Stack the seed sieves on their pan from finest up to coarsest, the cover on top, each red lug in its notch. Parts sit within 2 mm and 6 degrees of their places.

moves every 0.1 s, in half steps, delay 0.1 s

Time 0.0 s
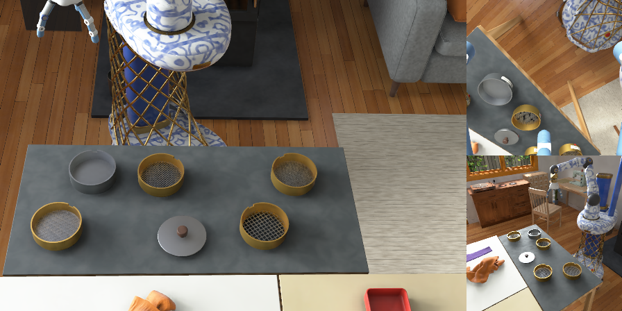C549 R415783605500600500590500543142t500418647i571541647m429541647e427714685

hold
B503499500
B510495500
B520490500
B529486500
B536483500
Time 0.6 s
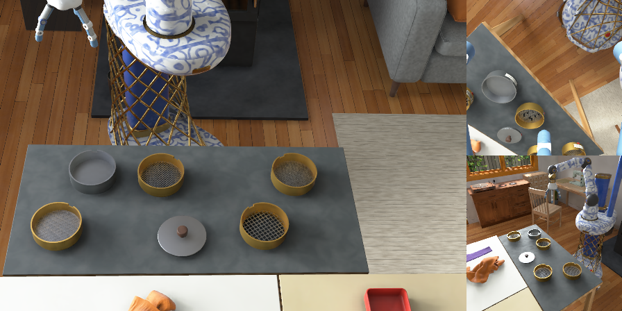C549 R415783598500600500590500543142t500418647i571541647m429541647e427714681

B541481500
B544479500
B545479500
B542480500
B537482500
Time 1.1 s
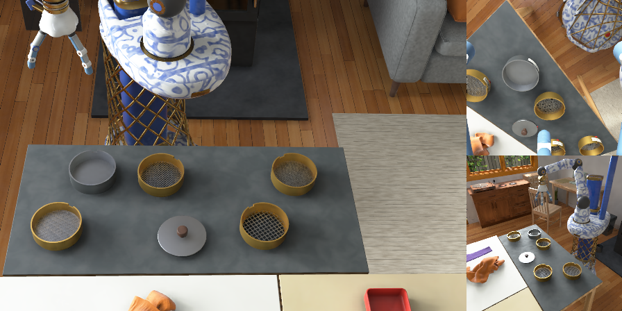C549 R415783570500600500590500543142t500418647i571541647m429541647e427714650

B531485500
B523490500
B513494500
hold
hold
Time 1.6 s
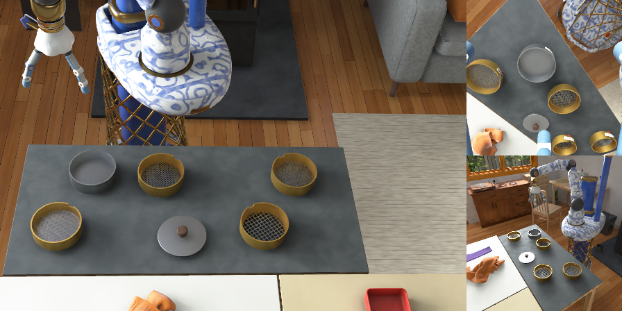C549 R415783558500600500590500543142t500418647i571541647m429541647e427714638

hold
hold
hold
hold
hold
R500498500
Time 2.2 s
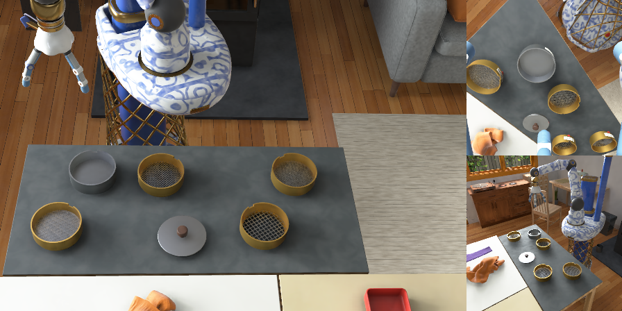C549 R415783558500600500590500543142t500418647i571541647m429541647e427714639

R502492498498504502500
R506482497493512505500
R511472493489518509500e541478512
R515466490487522511500e557470512
R522466486485526510500e565468509
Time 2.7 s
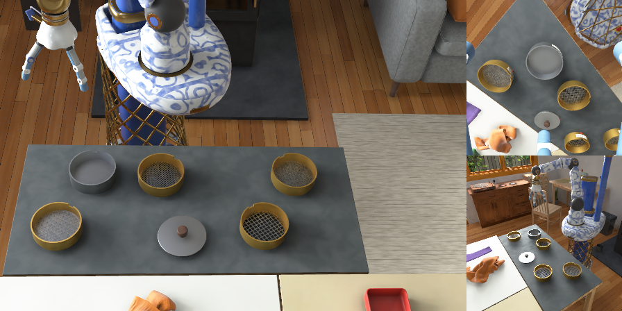C549 R417778556494600493595508531142t500418647i571541647m429541647e436710641

R526470481485530512500e576466502
R529478475485534512500e583466491
R531494469487536511500e587470475
R532514465489538509500e587474459
R528534461491540505500e578480444
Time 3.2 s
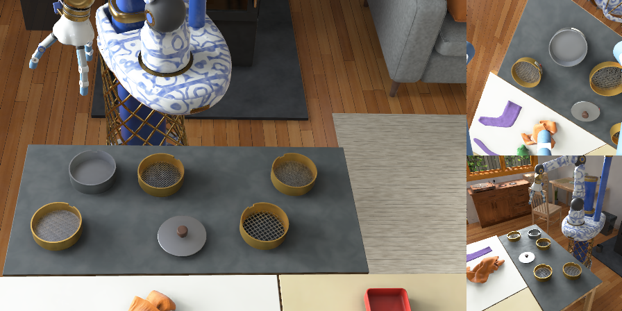C549 R425775549479597485598521496142t500418647i571541647m429541647e459701636

R524558460494542501500e566486429
R520580464494542497500e551494419
R515598471497544492500
R508610481499546488500e512508409
R507618491500544486500e495514413
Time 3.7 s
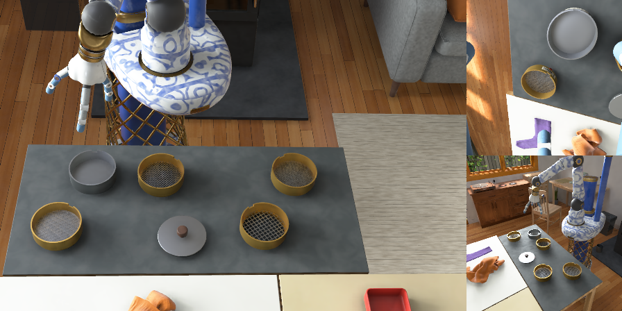C549 R430799540478597492588517455142t500418647i571541647m429541647e471700612

R508618501500544482500e478520421
R511608507500542482500e469522430
R513596511500540482500e462522444
R513582513500536482500e459522455
R513568513500530484500e461520466
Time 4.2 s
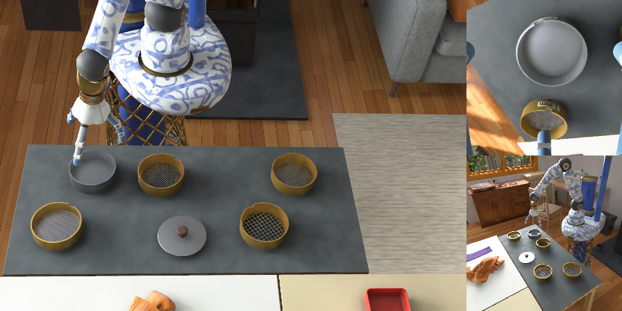C549 R433828542493600500565504424142t500418647i571541647m429541647e462707593

R513550511499524488500e468516476
R509532507499516492500e475510485
R506518505498508496500e485506492
R502506502500504498500e494502499
Re500502500
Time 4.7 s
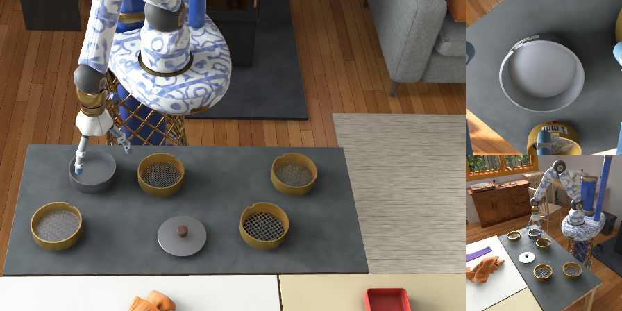C549 R435837544500600500553500415142t500418647i571541647m429541647e457709590

hold
hold
R495496487500502500500
R489492471500508500500
R480490446500516500500
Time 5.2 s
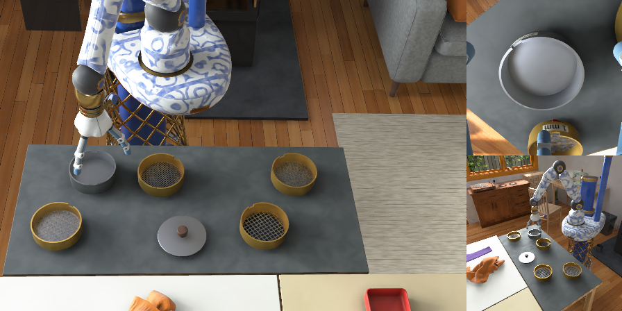C549 R434836541500600500551500414142t500418647i571541647m429541647e457710588

R472492421498522500500
R468498406498526500500
R465504400500530500500
R463514397500530502500
R463524397498530502500
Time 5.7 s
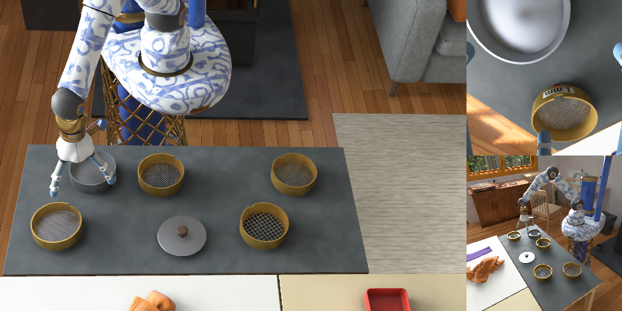C549 R425836516500600501528501404142t500418647i571541647m429541647e453722572

R466528404498528502500
R469528414498524502500
R477522437496518502500
R486514462496512500500
R494506481
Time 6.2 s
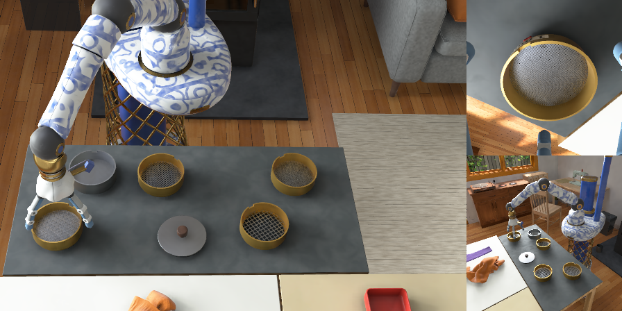C549 R418843496500600500508500400142t500418647i571541647m429541647e449739559

hold
hold
R502498502500500502500
hold
hold
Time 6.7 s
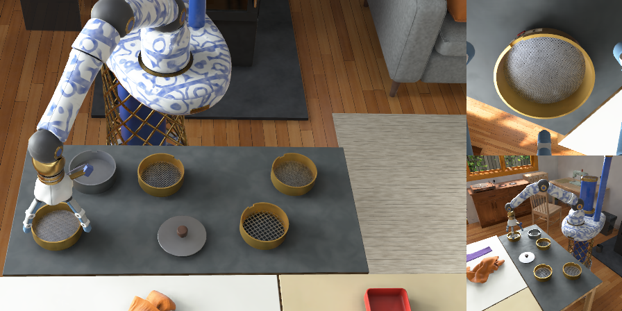C549 R418843495500600500507500400142t500418647i571541647m429541647e449739558

R492510497500502500500t500503500i498499500m502499500
R487522493500504500500t500508500i493496500m507496500
R487536493500504500500t500512500i490494500m510494500
R490546495500504500500t500510500i491495500m509495500
R494540497t500508500i491495500m509495500
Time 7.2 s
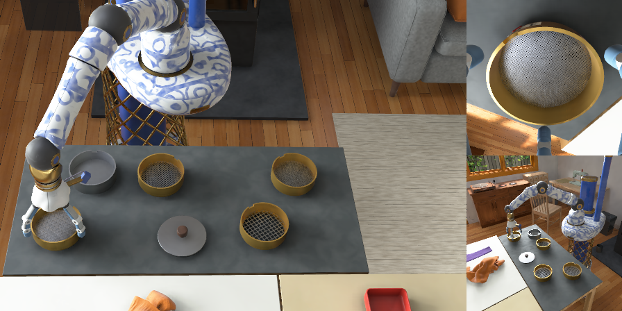C549 R416849494500600500504500400127t500429647i562536647m438536647e448743556

R498528500t500506500i491495500m509495500
Rt500496500i498499500m501499500
Rt500500502i492495502m506496502
R498504500t500506502i486492502m513492502
Rt500509502i485491502m515492502
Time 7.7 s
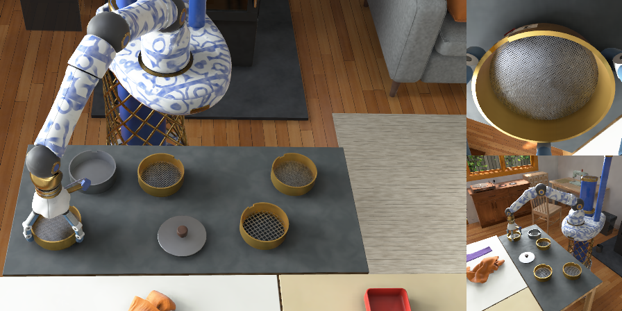C549 R416854493500600500504500400119t500430648i558533647m443532647e447747555

Ri485492502
hold
R502498502
R503486506500498500500
R504468515500494500500
R514440540500488500500
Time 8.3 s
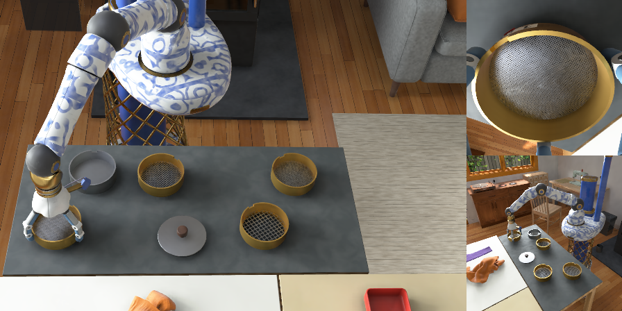C549 R416852494500600500505500400119t500431648i558533647m443532647e447744556

R525420565500478500500
R534428592502468500500
R540452611502462500500
R544476619502460498500
R544494617504462498500
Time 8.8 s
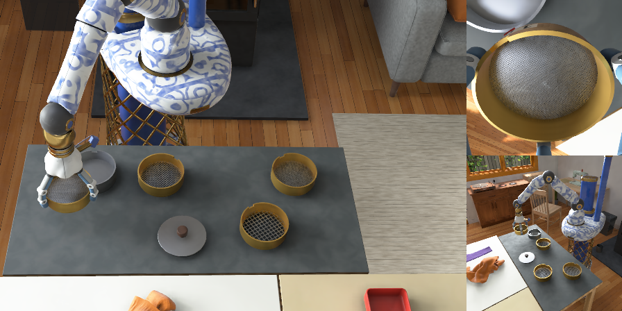C549 R424837517499600499532499405119t500431648i558533647m443532647e453719576

R537510601504466498500
R528520577502472498500
R517522548502484498500
R508518523502494500500
R503510508502498500500
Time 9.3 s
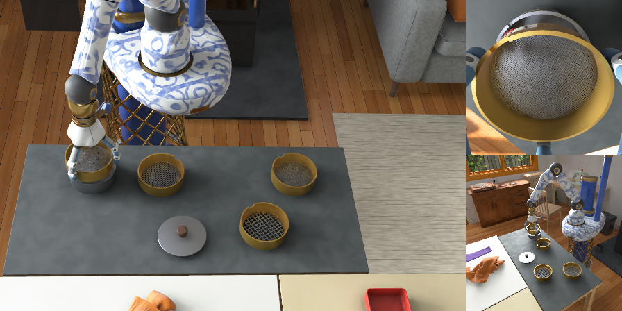C549 R431840538500600499554500416119t500431648i558533647m443532647e454713584

R502502502
hold
hold
R500502500
R500506500
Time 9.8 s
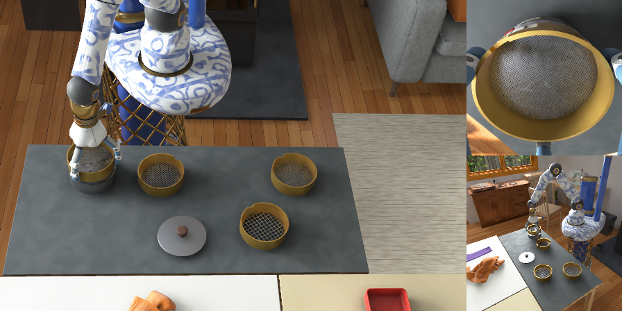C549 R432842539500600500554500416119t500431648i558533647m443532647e453714583

R500508500
R500510500
R500508500
R500508500
R500508500
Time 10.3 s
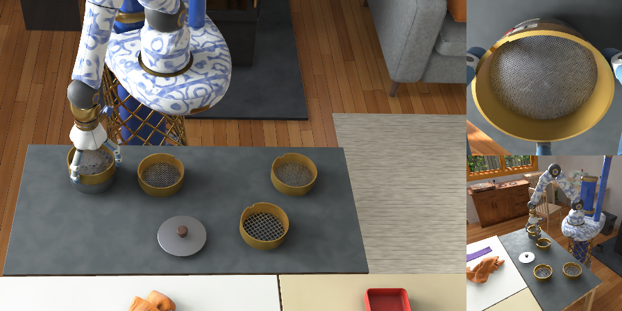C549 R432845539500600500554500416119t500431648i558533647m443532647e453715582

R500508500
R500508500
R500508502
R500506502
R500498500
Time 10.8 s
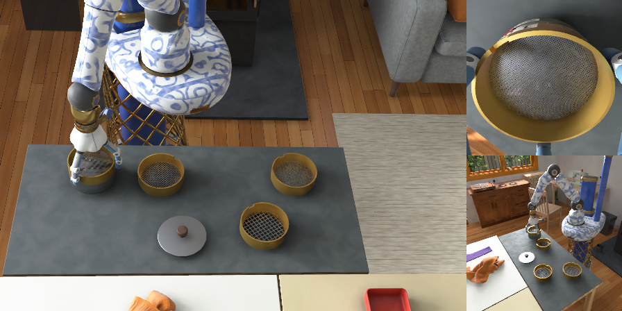C549 R432846539500600500554500416119t500431648i558533647m443532647e452716581

hold
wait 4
Rt500505501i491495501m508496501
Rt500501500i499499500m501499500
R500500500500498500500t500499500i501500500m499500500
Rt500499500i501501500m499501500
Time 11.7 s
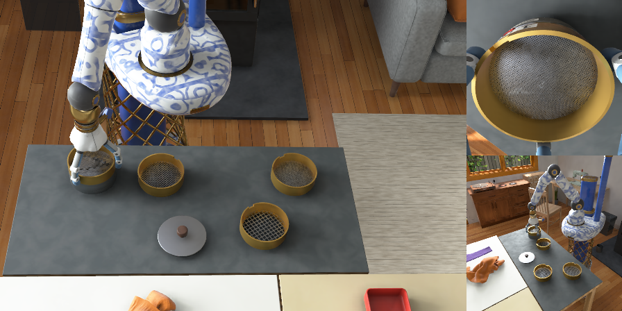C549 R432846539500600500555500416121t500429647i559534647m441533647e452716581

Rt500498500i501501500m499501500
R500498498t500498500i502501500m498501500
R500484500t500493500i507504500m493504500
R502468500t500491500i510506500m489507500
R510452503t500492499i508505500
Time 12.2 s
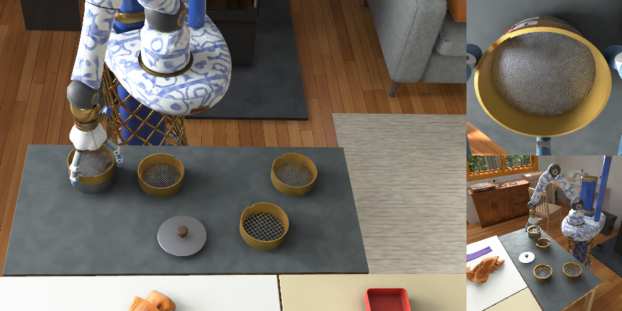C549 R432842539500600500555500416139t500421647i567538647m433538647e453714583

R522444502500498500500t500497499
R550458503500494500500i501501500
R580480505502490500500
R602494505502488500500
R616500506500486498500
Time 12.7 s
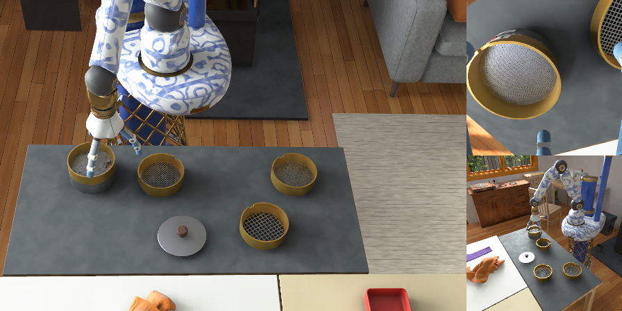C549 R449833540499600500560501420142t500418646i571541647m429541647e463708591

R620500507500486498500
R620500507500486498500m500500499
R620500507500486498500
R620500505500484498500
R620500505500484498500
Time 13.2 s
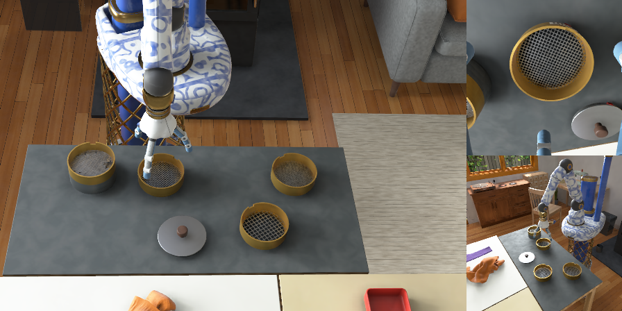C549 R482833542499600500571500430142t500418646i571541647m430540646e475706592

R622500507500486498500
R620500507500486498500
R620500507500486498500
R620502505500486498500
R620506505498486498500
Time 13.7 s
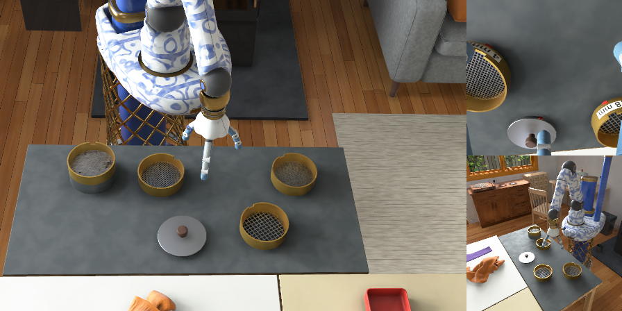C549 R516834545499600500580501440142t500418646i571541647m429541646e488709589

R620512507498486498500
R620518507500486498500
R620524507500486498500
R620526505500486498500
R612524506500486498500
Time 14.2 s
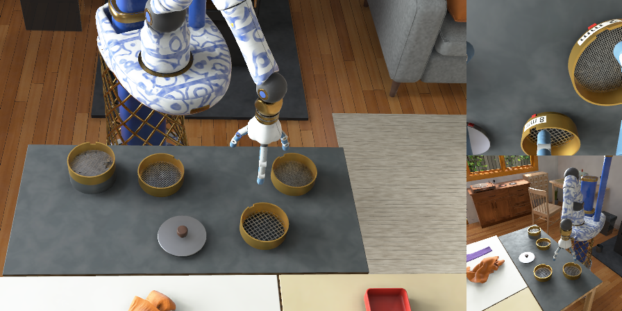C549 R550839547499600501587501451142t500418646i571541647m429541646e505718582

R598522505498488498500
R570516504498492498500
R542510502498496498500
R518504500
R506500499500498498500
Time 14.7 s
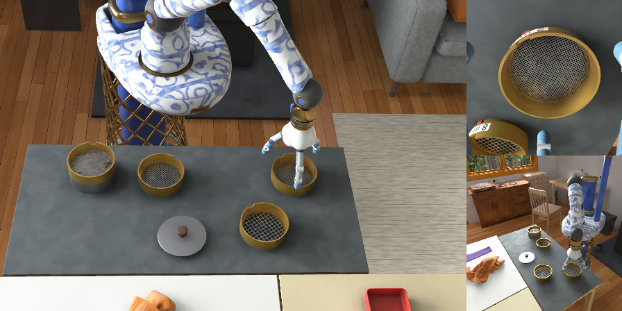C549 R567843548500600500590500457142t500418646i571541647m429541646e515725580

hold
R498500500500500500500
hold
R500502500t500503500i498499500m503498500
R503510494500502500500t500509500i493496500m508496500
R505520490500504500500t500512500i490494500m511494500
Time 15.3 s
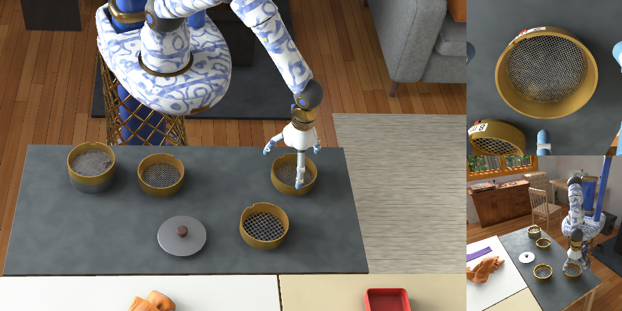C549 R567844548500600500590500457139t500422647i568539647m433538647e516726580

R505534490500504500500t500511500i491495499m511494500
R503546492500504500500t500508500i491495499m510494500
R500540496t500506500i491495500m500500501
R500526500t500497501i497498501m503498501
R500514500t500501502i492495502m510494501
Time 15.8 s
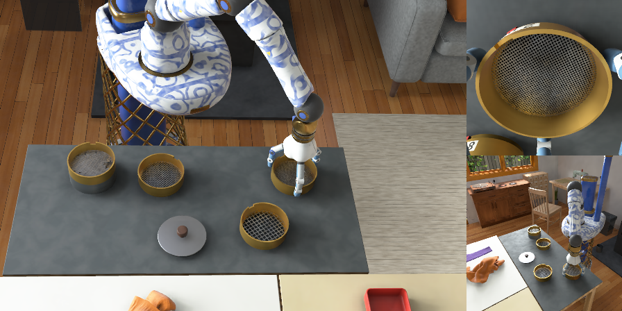C549 R568854546500600500589500455121t500431647i558534646m440534647e520732576

Rt500507502i487492502m518490501
Rt500509502i485492502
Rm515492502
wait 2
R494486499m515491501
R484466500500502500500
